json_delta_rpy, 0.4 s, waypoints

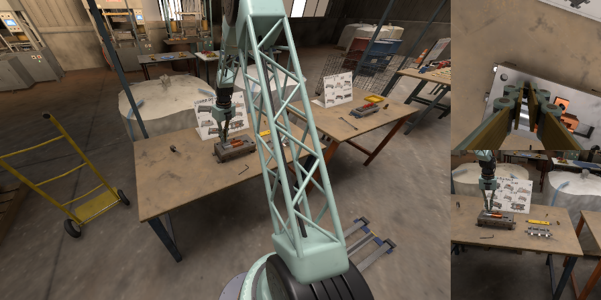R 828 -180 118, 0 0 -100, 18 -98 0, 8. Base. Camera 55 174 775, 67 -32 -67, -43 -90 0

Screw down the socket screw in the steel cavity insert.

{"arm": {"position": {"x": -0.7, "y": -7.1, "z": -1.1}, "rotation": {"roll": 0.1, "pitch": -0.4, "yaw": -38.5}, "grip": 0.11}}
